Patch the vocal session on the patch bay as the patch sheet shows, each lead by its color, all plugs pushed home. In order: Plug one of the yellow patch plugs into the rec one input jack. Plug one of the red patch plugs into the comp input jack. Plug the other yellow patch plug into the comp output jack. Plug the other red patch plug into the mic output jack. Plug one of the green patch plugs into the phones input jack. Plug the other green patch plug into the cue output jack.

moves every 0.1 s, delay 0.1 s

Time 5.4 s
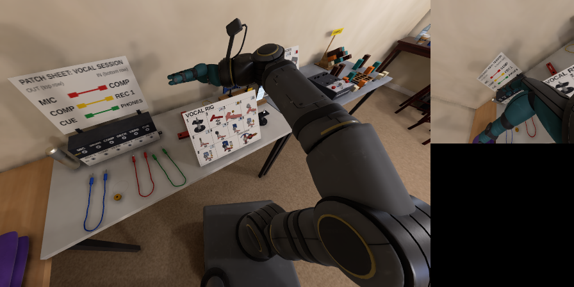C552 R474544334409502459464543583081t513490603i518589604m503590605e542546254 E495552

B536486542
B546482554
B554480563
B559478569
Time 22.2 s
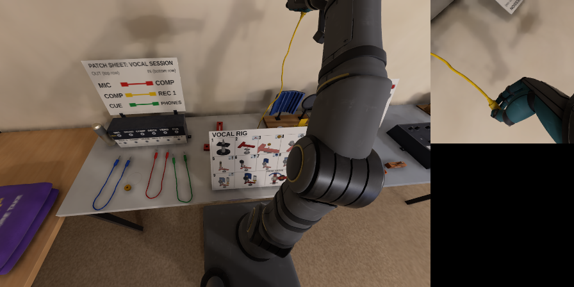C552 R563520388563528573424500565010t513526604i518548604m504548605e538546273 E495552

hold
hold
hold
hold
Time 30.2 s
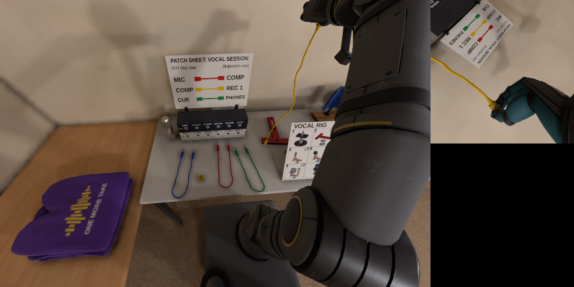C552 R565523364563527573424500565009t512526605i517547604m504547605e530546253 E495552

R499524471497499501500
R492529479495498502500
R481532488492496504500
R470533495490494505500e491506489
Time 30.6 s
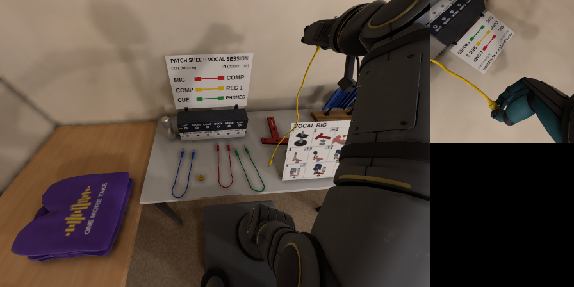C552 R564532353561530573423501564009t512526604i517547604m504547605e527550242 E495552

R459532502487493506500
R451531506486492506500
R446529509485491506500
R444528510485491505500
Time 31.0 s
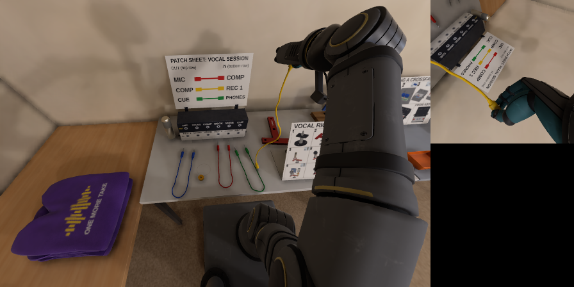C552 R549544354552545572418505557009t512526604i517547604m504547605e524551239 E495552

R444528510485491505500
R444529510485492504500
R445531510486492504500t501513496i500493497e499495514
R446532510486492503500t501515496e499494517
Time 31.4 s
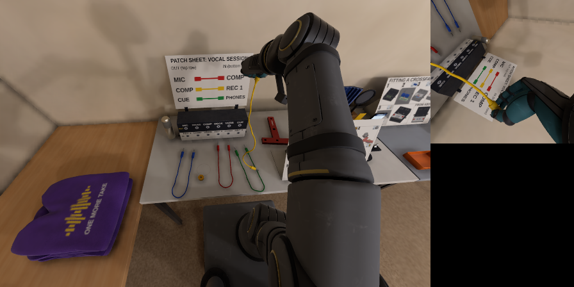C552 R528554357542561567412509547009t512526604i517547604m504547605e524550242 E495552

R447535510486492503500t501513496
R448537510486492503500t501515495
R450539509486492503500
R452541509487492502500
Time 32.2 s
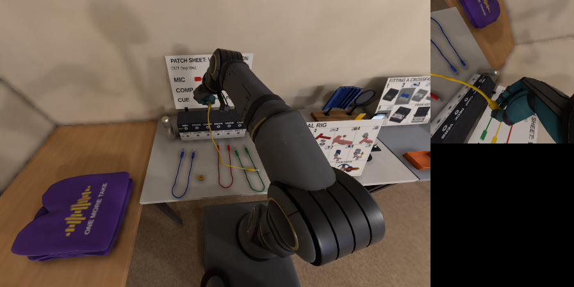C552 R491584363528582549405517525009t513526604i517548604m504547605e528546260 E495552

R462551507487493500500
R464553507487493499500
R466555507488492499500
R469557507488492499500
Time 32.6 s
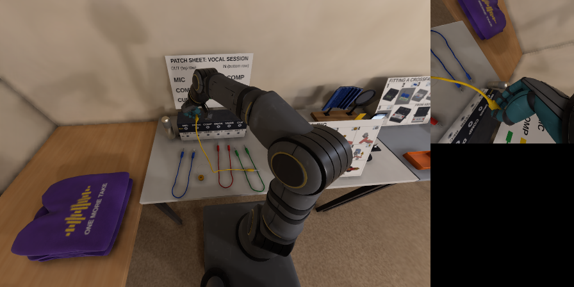C552 R477603365525589537403521513009t513526604i517548604m504547605e533547279 E495552

R472559506488493499500
R475561505488493498500
R478563504489494498500
R480563504490494498500
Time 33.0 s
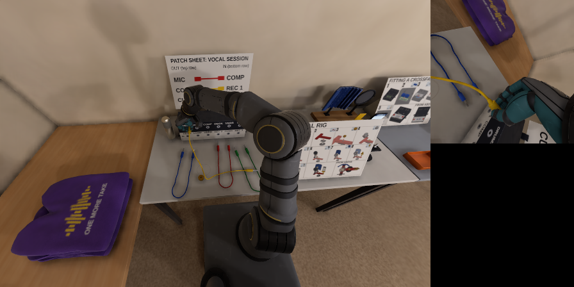C552 R467625366524594525403525501009t513526604i517548604m504547605e533555298 E495552

R484563504493495499500
R487561505495497499500
R491556508497498500500
R493549512
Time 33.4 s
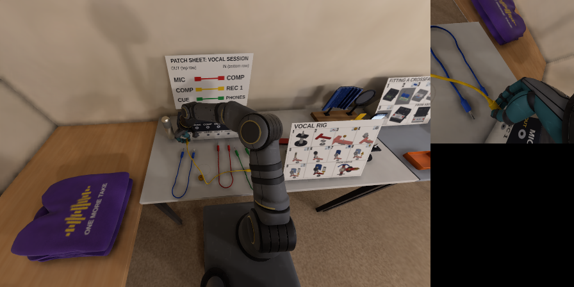C552 R461648368525595518404526493009t513526604i517548604m504547605e527567312 E495552

R496539516
R497529518
R498519518
R499512516
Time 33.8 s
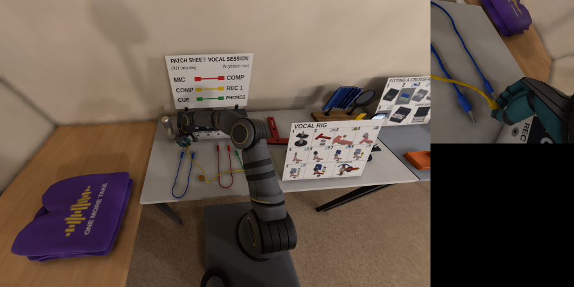C552 R459662373524595517404526492009t513526604i517548604m504547605e524577319 E495552

R500506511
R501502507
Rt501513497i500494498
Rt500510497i500496498m499494497
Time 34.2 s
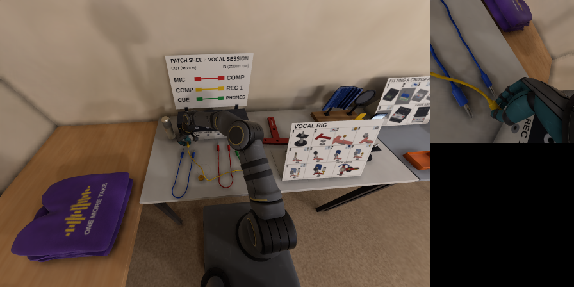C552 R459664377524595517404526492009t513526604i517548604m504547605e522582321 E495552

hold
hold
hold
hold
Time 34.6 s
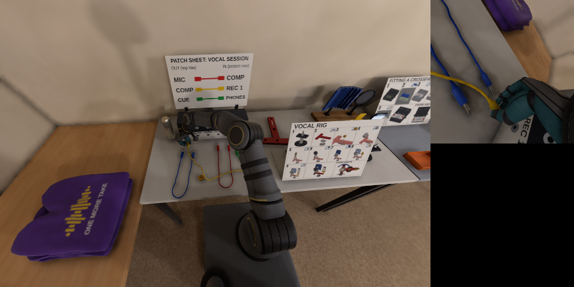C552 R459664377524595517404526492009t513525605i518548604m503547605e522582321 E495552

R501499500
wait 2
R500497500502501500500
R498496501505502501500
R497496503505502501500
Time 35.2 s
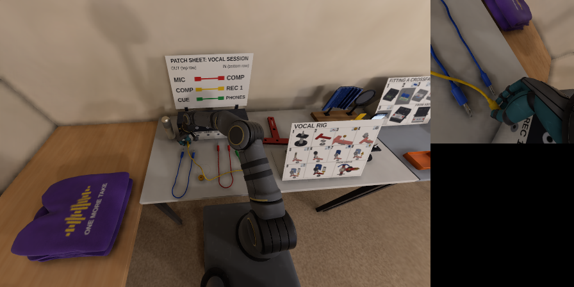C552 R459664377524595518404526493009t513525604i518548604m503547605e522582321 E495552

R497497506504502500500
R498498509502501500500
R499499510
R500500512
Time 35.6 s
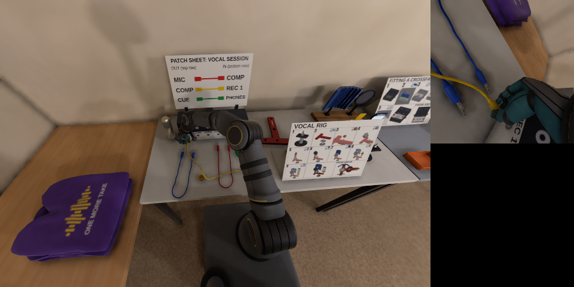C552 R458663380525594522403526497009t513525604i518548604m503547605e521581320 E495552

R500499514
R501500514t500512496m501499499
R500500510t501507498i500498500
R500500506t500494503i500506503m500507503
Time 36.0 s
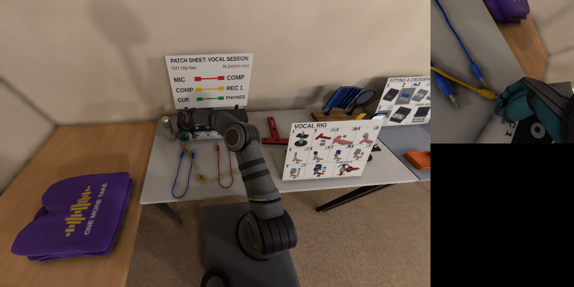C552 R457663384524594522403526496000t513535602i517544602m504543603e520585322 E495552

Rt500495502i500505502m500504502
Rt500494503i500503502m500504502
Rt500497501m500502500
Rm500501500
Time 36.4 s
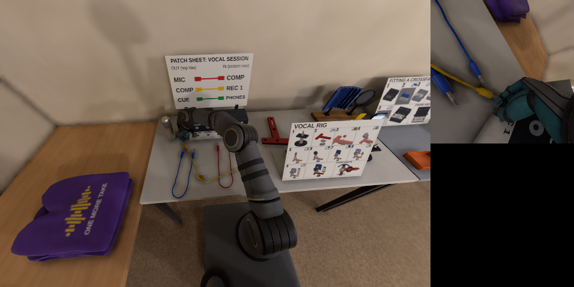C552 R457663386524594522403526497006t513530604i518549605m504548605e519586322 E495552

hold
hold
R500500499499499502500t500499500i500501500m500501500
R500501497499497503500t500494500i500507500m500506500
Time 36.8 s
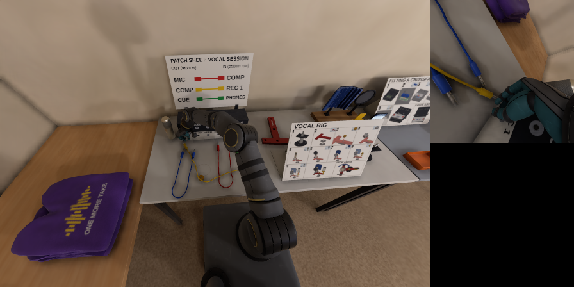C552 R457663385524594522403526496007t513529605i518549606m504549605e519586322 E495552

R500503495497494506500t500490500i500511500m500510500
R500504493496492508500i500509500m500509500
R499505491495491509500
R499505491496491509500
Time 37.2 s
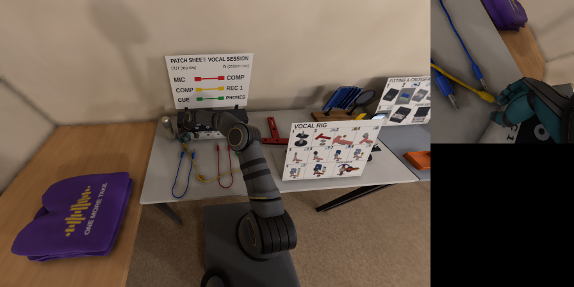C552 R456664384516597521402518488025t513521605i518559606m504558605e522588324 E495552

R499505491496491510500
R499505492495491510500
R499507492495492509500
R499509494496493507500
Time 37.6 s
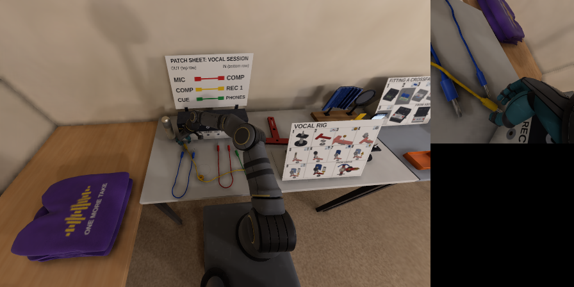C552 R455666380502599516403506477028t513519604i518559606m504560605e527591326 E495552

R500511496
R500512498499498502500
R501512499
R501510500
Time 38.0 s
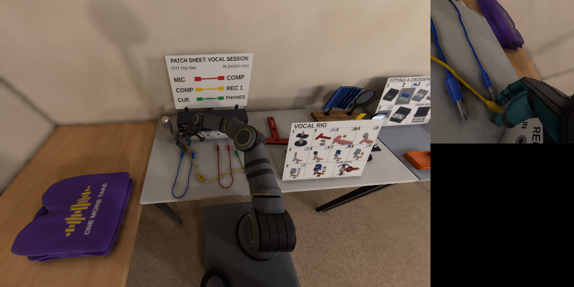C552 R455671379496599513404500472028t513519604i518559606m504560605e529596327 E495552

R501506500
hold
hold
R501501500
R501499500i501501500
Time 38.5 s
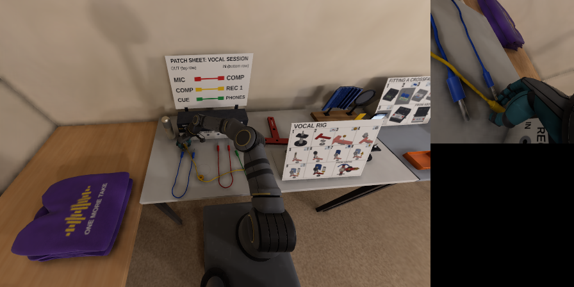C552 R454672379496599513404499472027t513519604i517559605m504560605e529598328 E495552

hold
R501499500i501501500
Ri500501500
Rt500503500i500498500m500497500
Rt500509500i499492500m500492500
Rt500502500i500497500m500499500
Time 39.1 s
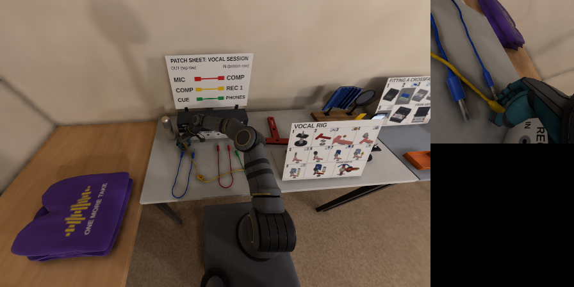C552 R455672379496599513404500472027t513520604i518560605m504559605e529597327 E495552

Rt500507498i500496499m500498499
Rt501513496i500493497m500496498
Rt501517495i499490497m500493498
Rt500495501i500501501m500501500
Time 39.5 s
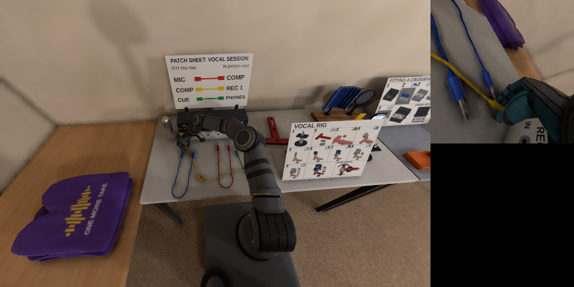C552 R455671379496599513404500472013t513528603i518553604m504555605e529597327 E495552

Rt500499500i500500501m500500501
Rt500506498i500496499m500498499
Rt501514495i500492497m500495498
R501499500t501513496
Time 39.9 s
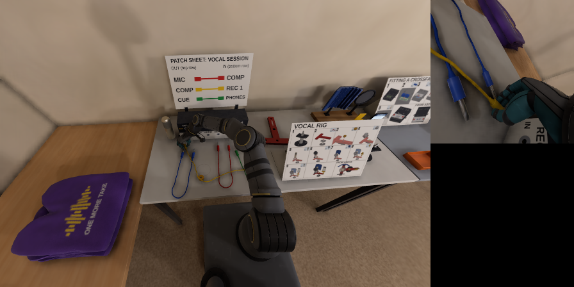C552 R455671379496599513404500472013t513528603i518553605m503554605e529597327 E495552

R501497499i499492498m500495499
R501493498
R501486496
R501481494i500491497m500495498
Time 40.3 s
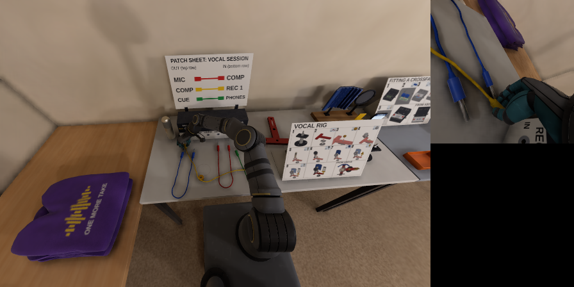C552 R455671378496599513404500472010t513530603i517552605m503553605e529596327 E495552

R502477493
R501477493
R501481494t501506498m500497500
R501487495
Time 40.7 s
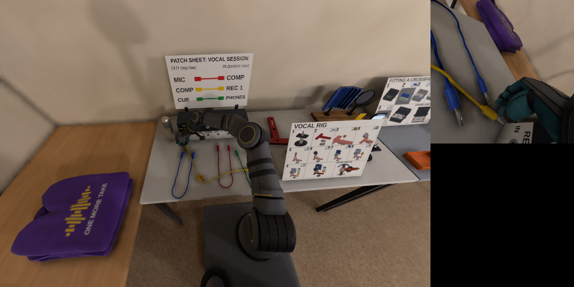C552 R455664376496599514404500472000t514537601i517546603m503549603e531590326 E495552

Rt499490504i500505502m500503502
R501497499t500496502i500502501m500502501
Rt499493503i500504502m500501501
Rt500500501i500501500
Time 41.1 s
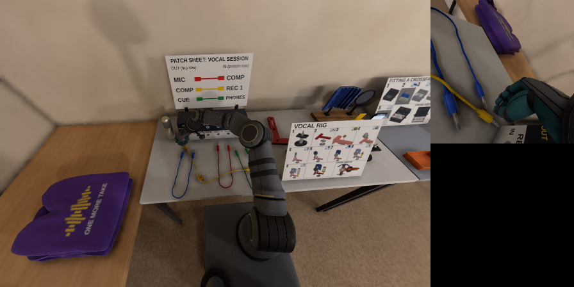C552 R455660375496599513404500472004t513533603i517549604m503550605e532588325 E495552

Rt500497501i500502501m500501501
Ri500500501m500500501
Rt500493500i500504500m500504500
R501501501500499500500t500489500i500509500m500509500
R501503501500498500500t500490500m500509500
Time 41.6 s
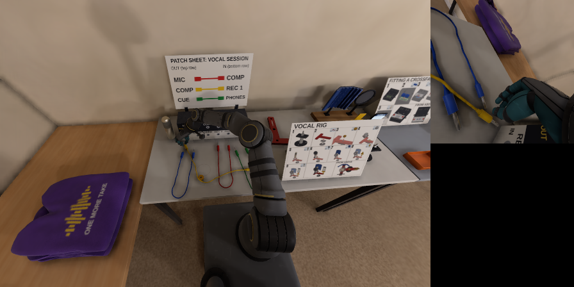C552 R455660375496599513404500472009t513529604i518551605m503550606e532588325 E495552

R502505502500496500500
R502507502500494500500
R502508503500493501500
R502509503500494501500
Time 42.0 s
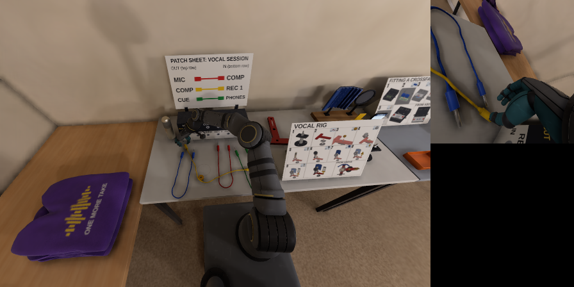C552 R455662376496599513405500468027t513520604i518559605m503559606e531590326 E495552

R502509503500494500500
R502509503500494500500
R501509503500494500500
R501510502500495500500
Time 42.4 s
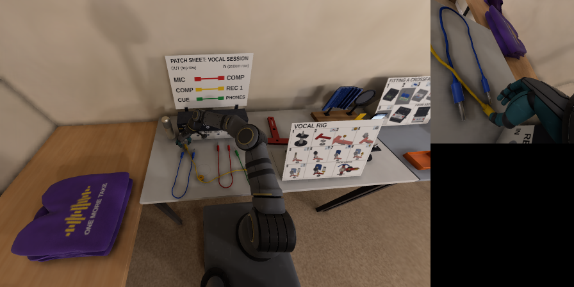C552 R456665377494599513408500460027t513519604i518560605m503559606e530595327 E495552

R501512502
R501513501
R501511500
R501508500
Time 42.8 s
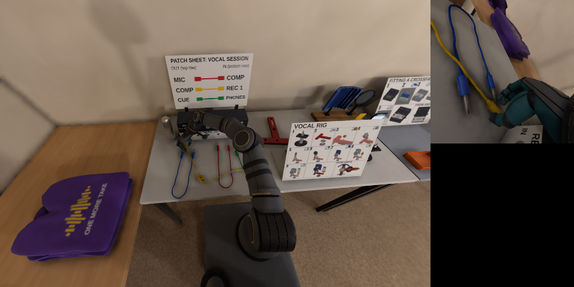C552 R456670377494599512410500456027t513519604i518560605m503559606e528599328 E495552

R501504500
hold
Rt500501500i500499500m500498499
Rt500507500i500493500m500494499
Rt500510500i500490500m500495500
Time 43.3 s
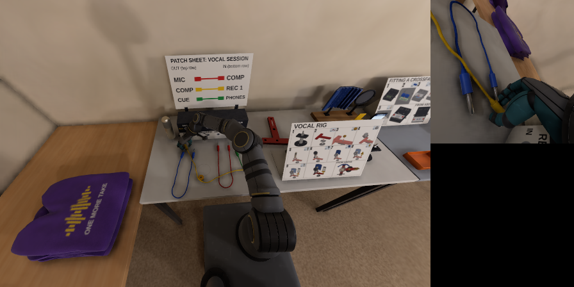C552 R456672377494599513410500456027t513520604i518559605m503559605e528600328 E495552

Rt500504500i500494500m500496500
Rt500503500i500493499m500496500
Rt500499500i500498499
Rt500506498i500494498m500499499
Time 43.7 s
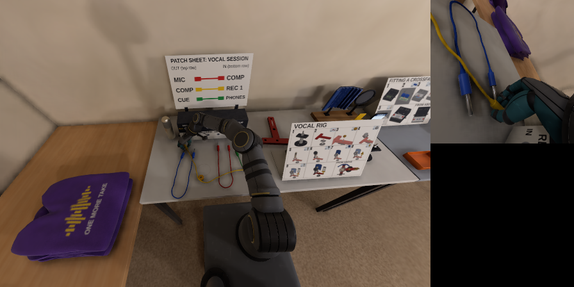C552 R456672377494599512410500456015t513526604i517553606m503553605e528600328 E495552

Rt501512496i500492497m500498498
Rt502516495i500490497m500497498
R501499500t502514495
R501497500m501496499
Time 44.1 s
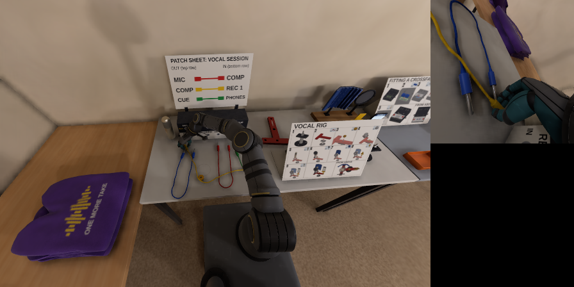C552 R456672377494599513410500456011t513528604i518551605m503552604e528600328 E495552

R501492499t501512496
R501486497t501507498i499493498m500497499
R501481495
R501479493
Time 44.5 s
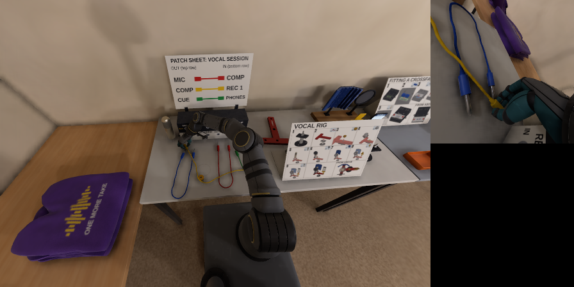C552 R456669377494599513410500456011t513529604i518551605m504553605e528599328 E495552

R501480493
R501485494
R501491496
hold
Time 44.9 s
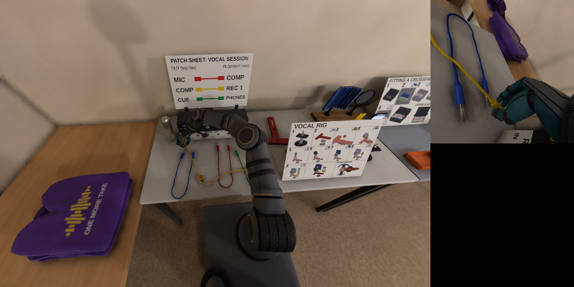C552 R456663375494599513410500456011t513528604i518551605m503552604e530593327 E495552

R501498500
hold
hold
R501500500500503498500
R502500501501506496500
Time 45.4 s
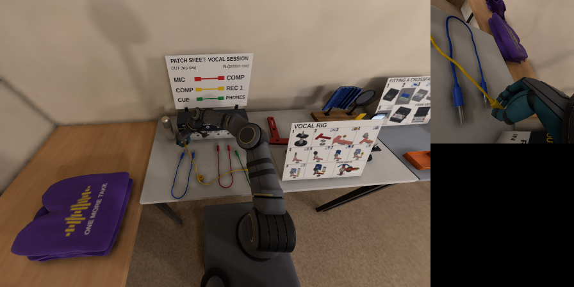C552 R456662374494599513410500456011t513528604i518551605m503552604e531592326 E495552

R502500502502513493500
R503500502502518490500
R503501502503522487500
R503501503503523486500
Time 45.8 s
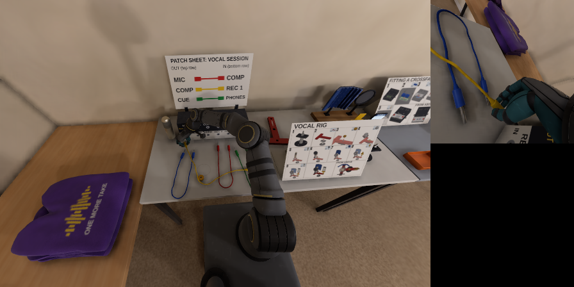C552 R457662375503599514405508469011t513528604i518551605m503552604e529588325 E495552

R502501505503520488500t501509497
R502500507502516490500t501511496i500492497
R502500507501510494500t501512496i500490497m501496499
R501500506501505497500t501508498i500493498m501498500
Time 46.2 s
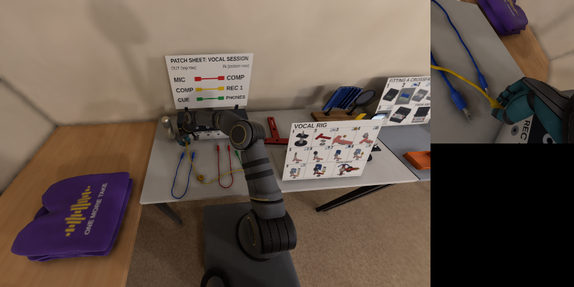C552 R458663376522597514403523494011t513528604i518551605m503552604e523582321 E495552

hold
R501499501m500497499
R501499500t501510497i499492497m500496498
hold
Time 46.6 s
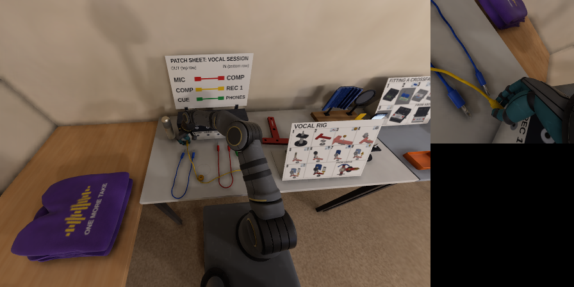C552 R458663378525596513403526498011t513528604i518550605m504553605e521582321 E495552

hold
R501499500502503500500
R501499501504505500500
R501499502505506501500
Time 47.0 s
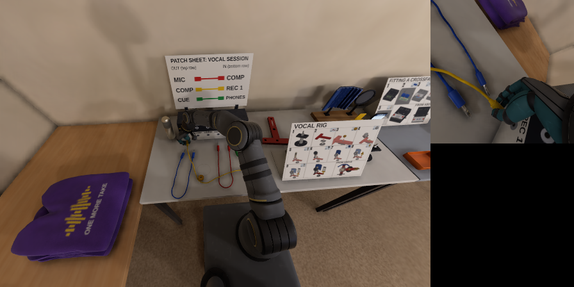C552 R459663378525596514403526499011t513528604i518550605m504552604e521582321 E495552

R500499504505505501500
R500499507
R500499510
R500500512
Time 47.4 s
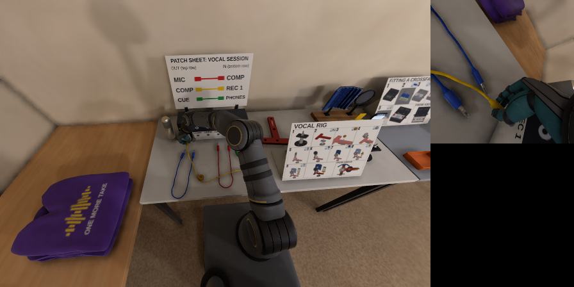C552 R458663379526595518403525507011t513528604i518550605m504552604e520580320 E495552

R500500513t501511496m500497499
R501500514t500513496i499491497
R500500511m500498500
Rt501507498i500496499
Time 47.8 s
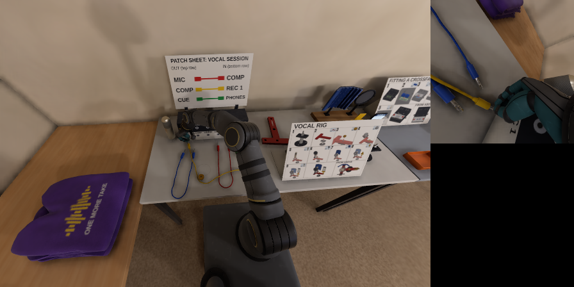C552 R458663384526595518403525507000t514536602i518544603m504549603e519583321 E495552

Rt499492503i500505502m499503502
Rt500498501i500500501m500501501
Rt499493502i500504501m500501501
hold
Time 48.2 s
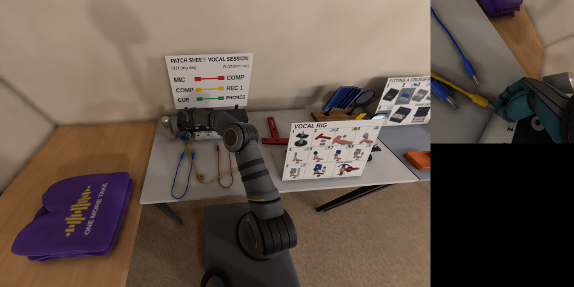C552 R458663385526595518403525507003t513533603i518547605m504550605e519585322 E495552

hold
hold
R501500499499498501500t500496500i500503500m500503500
R502501497499496503500t500491500i500509500m500508500
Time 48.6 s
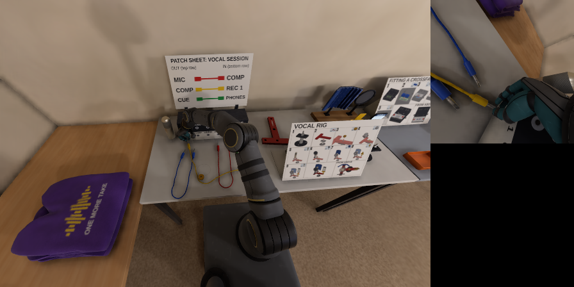C552 R458663385526595518403525507007t512530604i518549605m504550605e519585321 E495552

R504503495498492506500t500490500i500510500m500509500
R504504493498489508500
R505505492497487509500
R504505491497487509500
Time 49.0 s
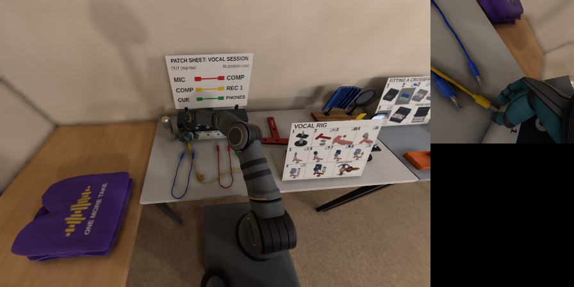C552 R459664384519597518402519498025t512520604i518558605m504558605e523586323 E495552

R504505491496487510500
R504505492496487510500
R505506493497488509500
R504507494497490507500
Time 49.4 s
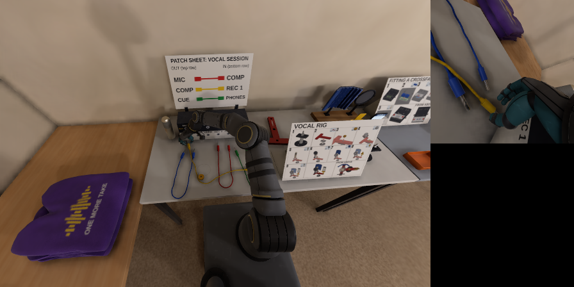C552 R459666381506598516402509484028t512519604i518560605m504559605e530590326 E495552

R503509495498493505500
R501511497
R501512499
R501509500
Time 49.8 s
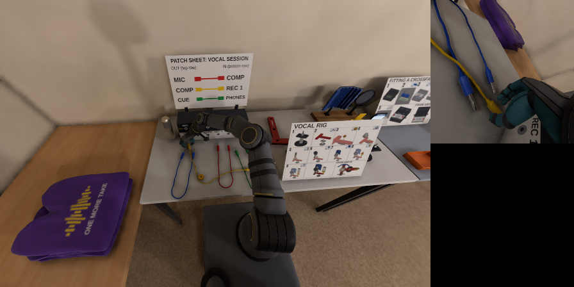C552 R460670379496599514404500472028t512519604i518560605m504559605e533594327 E495552

R501506500
hold
hold
Rt501502500i500499500m500498500
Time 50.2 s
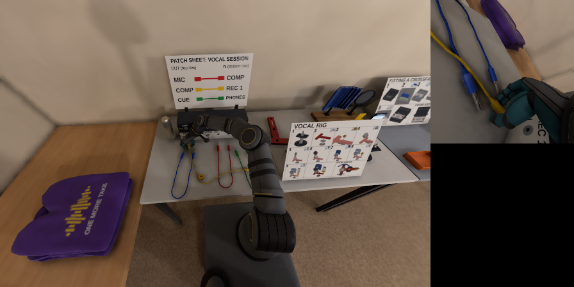C552 R460672379496599513404500472028t512519604i518559605m504559605e533596328 E495552

Rt501508500i500493500m500492500
Rt500504500i500495500m500497500
Rt500504500i500497500
Rt501510498i500493498m500498499
Rt501515495i500490497m500495498
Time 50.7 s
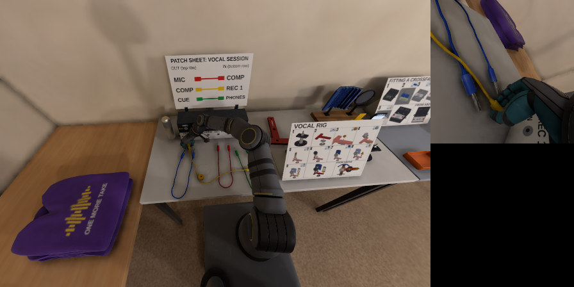C552 R460672379496599513404500472019t513524604i518557605m504555605e533596328 E495552

Rt501513496
Ri500492499m500495499
Ri500492498
R501499500t501510497
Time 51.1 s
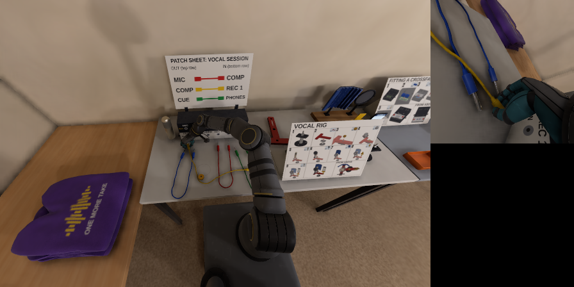C552 R460672379496599513404500472011t513530603i518553604m504553605e533596328 E495552

R501497500i499491497m500494498
R501491498t501511496
R501485496
R502480493
